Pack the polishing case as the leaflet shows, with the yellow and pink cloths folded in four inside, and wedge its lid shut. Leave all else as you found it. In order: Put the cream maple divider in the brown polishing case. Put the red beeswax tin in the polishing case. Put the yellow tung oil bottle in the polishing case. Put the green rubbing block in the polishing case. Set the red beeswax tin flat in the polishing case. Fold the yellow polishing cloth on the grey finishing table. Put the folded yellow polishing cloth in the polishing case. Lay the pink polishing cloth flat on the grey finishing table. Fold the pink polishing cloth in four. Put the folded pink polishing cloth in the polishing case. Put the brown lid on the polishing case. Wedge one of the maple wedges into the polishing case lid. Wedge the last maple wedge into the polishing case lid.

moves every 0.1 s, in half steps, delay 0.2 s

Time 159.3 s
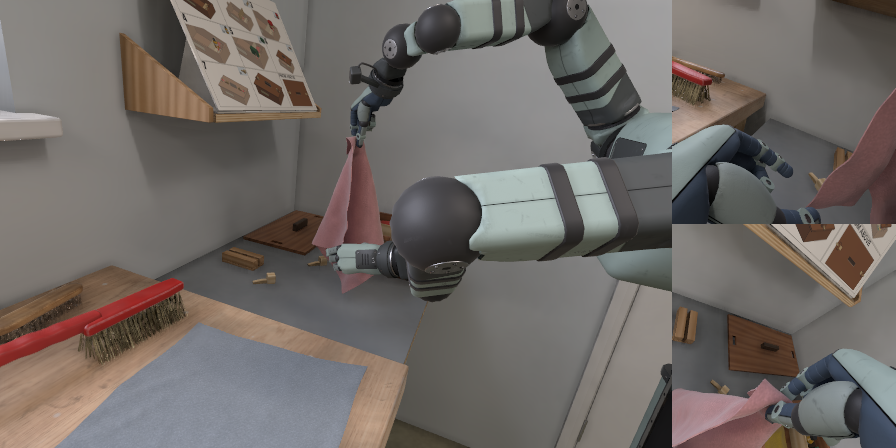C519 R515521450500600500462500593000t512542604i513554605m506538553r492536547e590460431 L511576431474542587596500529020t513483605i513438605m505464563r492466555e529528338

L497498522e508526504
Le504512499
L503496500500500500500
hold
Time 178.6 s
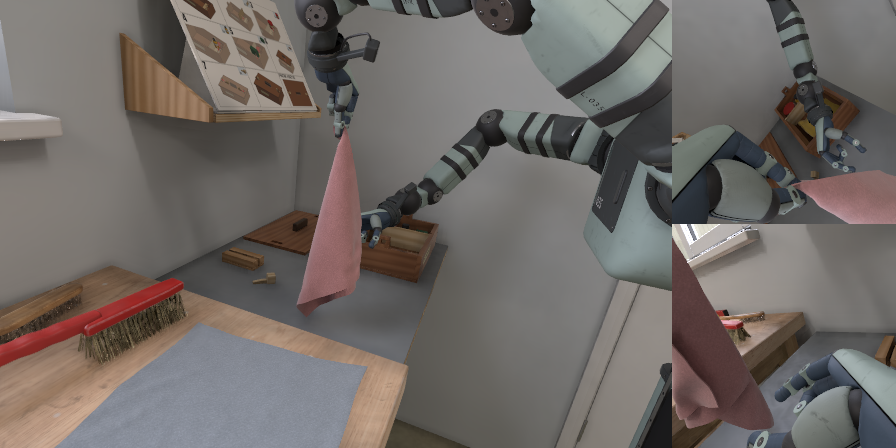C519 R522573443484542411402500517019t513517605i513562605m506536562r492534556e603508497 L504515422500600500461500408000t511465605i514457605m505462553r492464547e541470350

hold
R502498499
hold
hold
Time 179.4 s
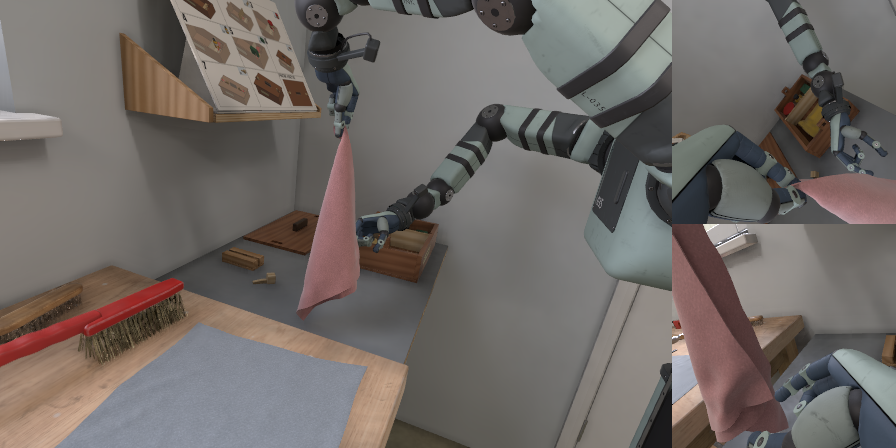C519 R523571436479542412403500523019t513517605i513562605m506536562r492534556e602507496 L504515422500600500461500408000t511465605i514457605m505462553r492464547e541470350

R492498496500516500500
R482498494501532502500
R480498488501538502500
R481498482500536500500e484516490
R484500474500524500500
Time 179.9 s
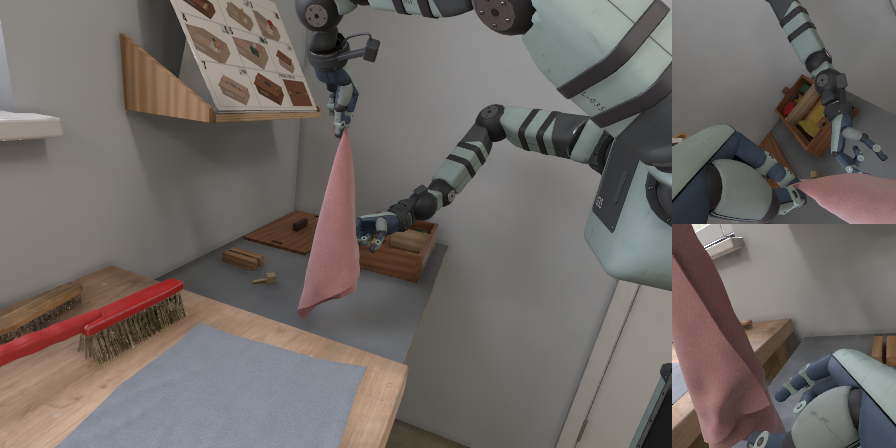C519 R521571436469542415406500534019t513517605i513562605m506536562r492534556e602507496 L504515422500600500461500408000t511465605i514457605m505462553r492464547e541470350

R491500469
R495500465
R497498467
R500498477
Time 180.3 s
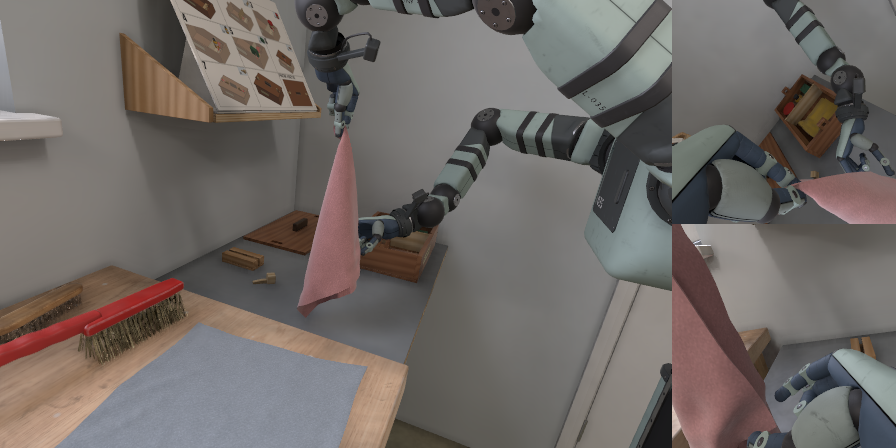C519 R516571431454542421413500550019t513517605i513562605m506536562r492534556e597510493 L504515422500600500461500408000t511465605i514457605m505462553r492464547e541470350

hold
hold
hold
hold
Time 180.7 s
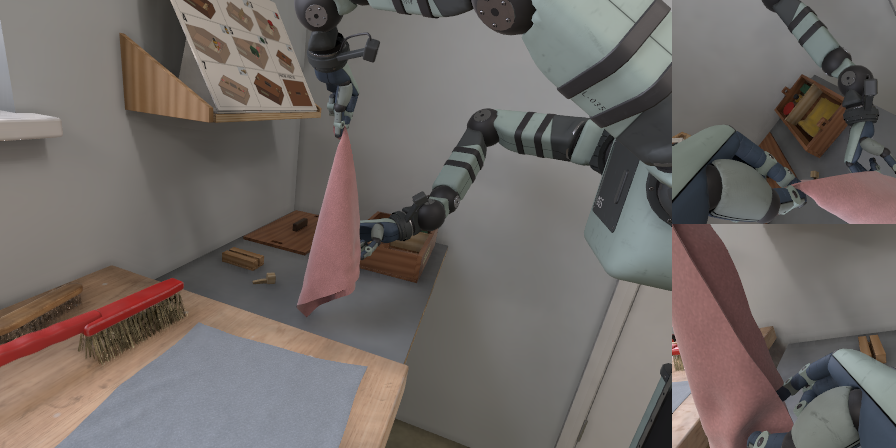C519 R516571427454542421413500550019t513517605i513562605m506536562r492534556e596510492 L504515422500600500461500408000t511465605i514457605m505462553r492464547e541470350

hold
R501498502
hold
hold
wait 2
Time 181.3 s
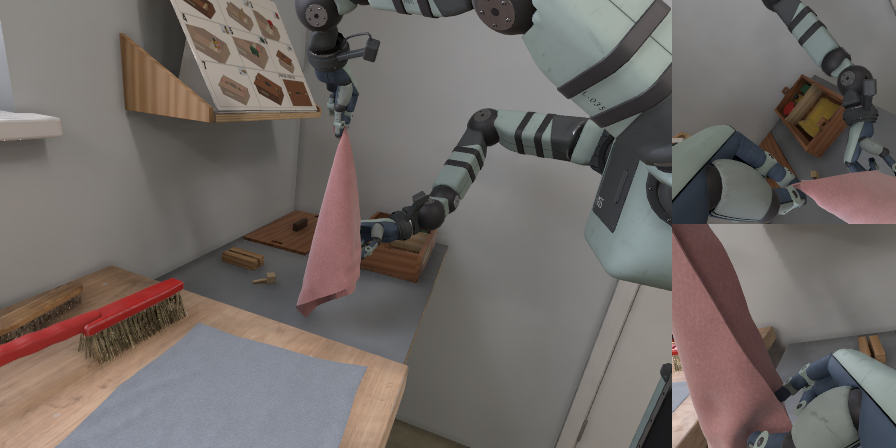C519 R516571428455542421413500550019t513517605i513562605m506536562r492534556e596510492 L504515422500600501461500408000t511465605i514457605m505462553r492464547e541470350

hold
hold
hold
hold
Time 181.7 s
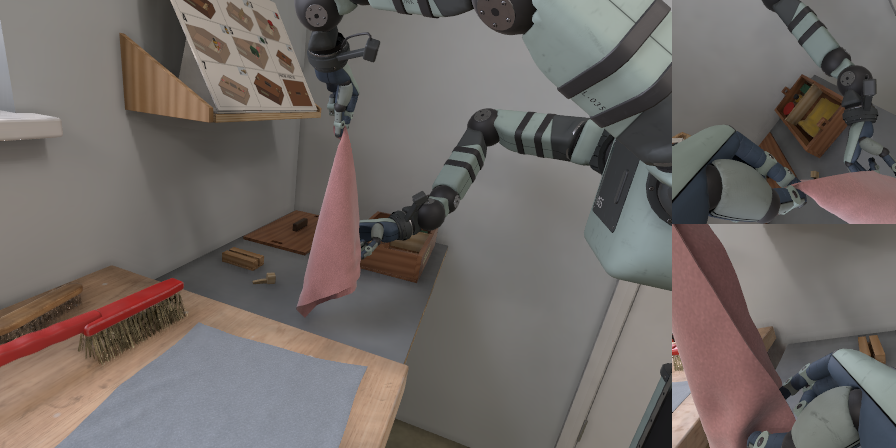C519 R516571428455542421413500550019t513517605i513562605m506536562r492534556e596510492 L504515422500600501461500408000t511465605i514457605m505462553r492464547e541470350

hold
hold
hold
hold
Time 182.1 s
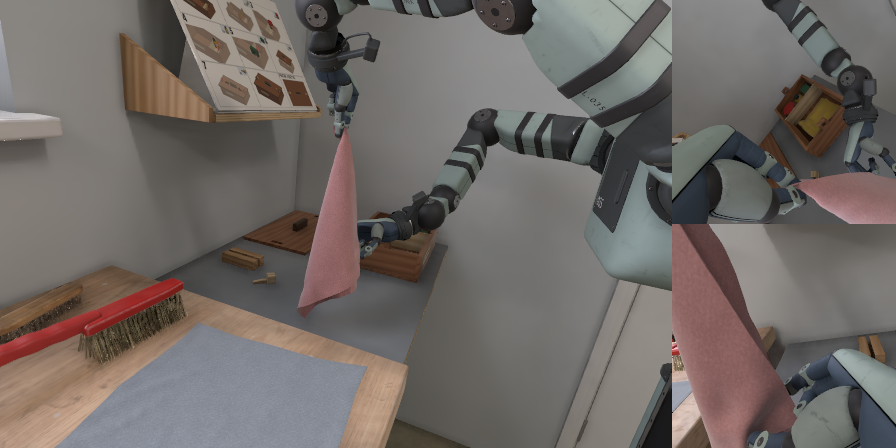C519 R516571428455542421413500550019t513517605i513562605m506536562r492534556e596510492 L504515422500600500461500408000t511465605i514457605m505462553r492464547e541470350

hold
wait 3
Rt500505500i500497500
Rt500507500i500495500
Rt500507500
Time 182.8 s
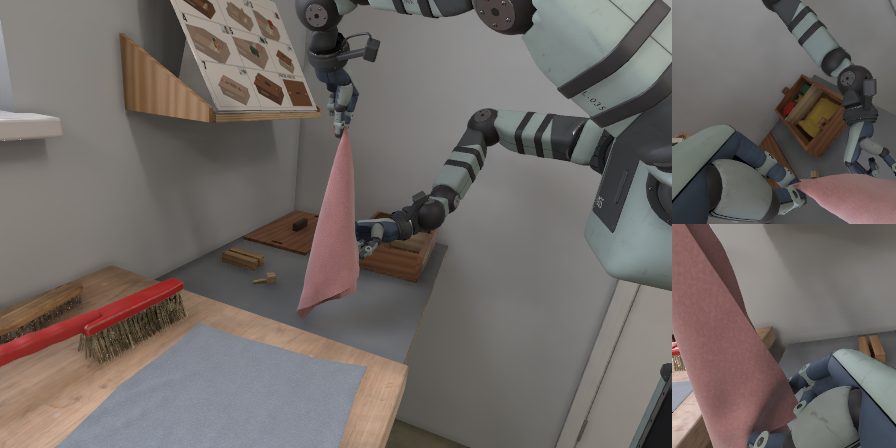C519 R516571428455542421413500550019t513517605i513562605m506536562r492534556e596510492 L504515422500600500461500408000t511465605i514457605m505462553r492464547e541470350

Rt500506500i500495500
Rt500505500i500495500
Rt500505500i500495500
Rt500505500i500495500
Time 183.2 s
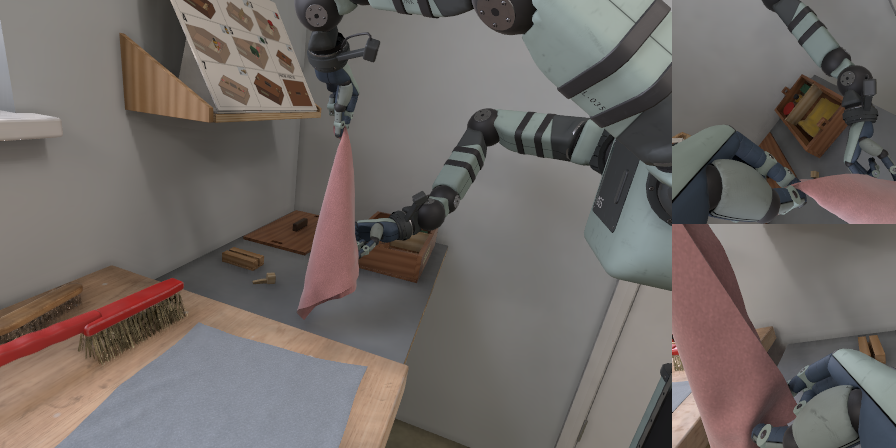C519 R516571428455542421413500550009t513525605i513556605m506536562r492534556e596510492 L504515422500600500461500408000t511465605i514457605m505462553r492464547e541470350

Rt500505500i500495500
Rt500505500i500495500
Rt500506500i501495500
Rt500506500i501494500
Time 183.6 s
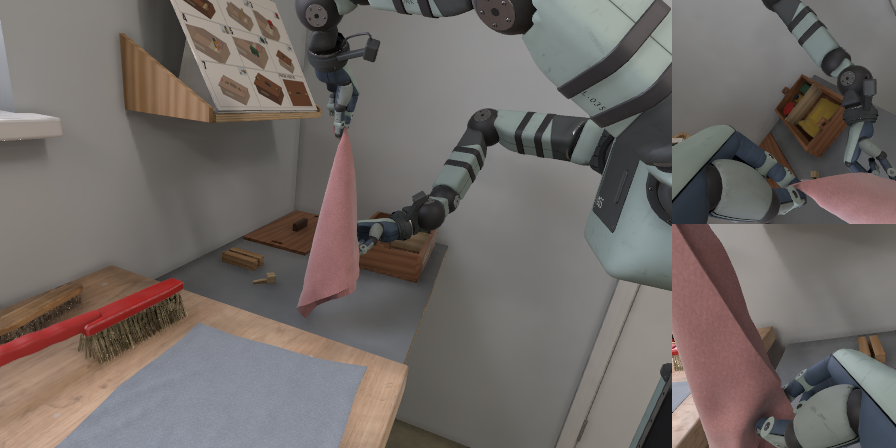C519 R516571428455542421413500550000t513530605i513551606m506536562r492534556e596510492 L504515422500600501461500408000t511465605i514457605m505462553r492464547e541470350

Rt500506500i501494500
Rt500507499i501494499
Ri501493498
Rt500508498i501495498
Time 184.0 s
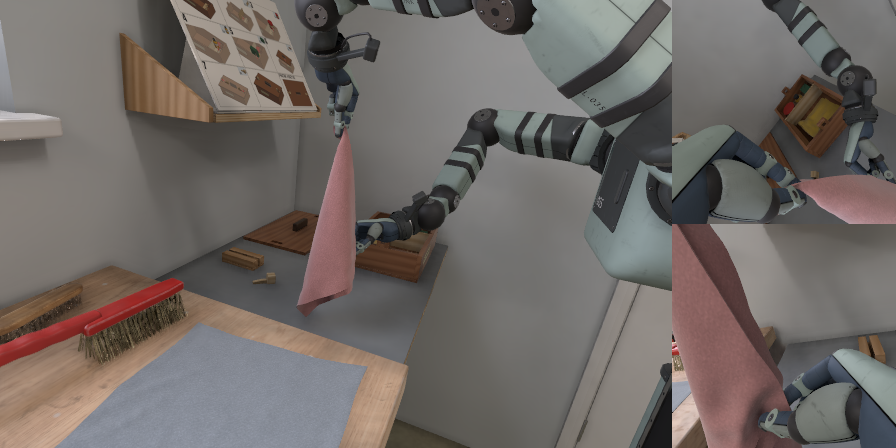C519 R516571428455542421413500550000t513534606i514547606m506536562r492534556e596510492 L504515422500600500461500408000t511465605i514457605m505462553r492464547e541470350

Rt500513496i501489496m500500499r500500499
Rt501518494i502484494m500500497r500500497
Rt502520493i503481493
R503500498m500500497
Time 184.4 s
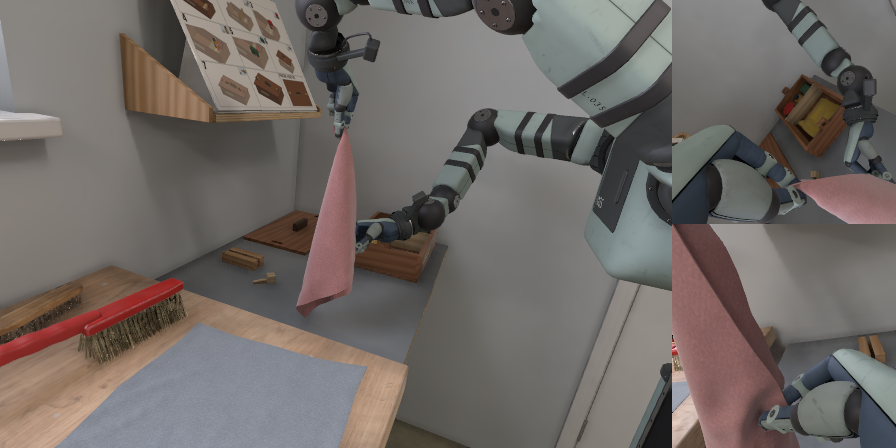C519 R516571428455542421413500550000t513536606i514546606m506537562r492534556e596510492 L504515422500600500461500408000t511465605i514457605m505462553r492464547e541470350

Rm500500497r500500498
Rt502521492r500500498
Rm500500497r500500498
R500498497r500500498
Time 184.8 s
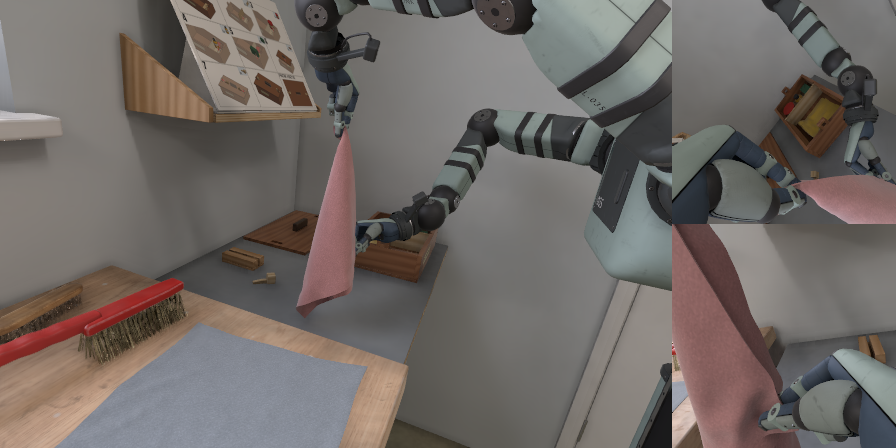C519 R516572428455542421413500550000t513535606i514545606m505538559r492534553e596510492 L504515422500600501461500408000t511465605i514457605m505462553r492464547e541470350

Rm500500497r500500498
Rr500500498
Rm500500498r500501498
Rm500500498
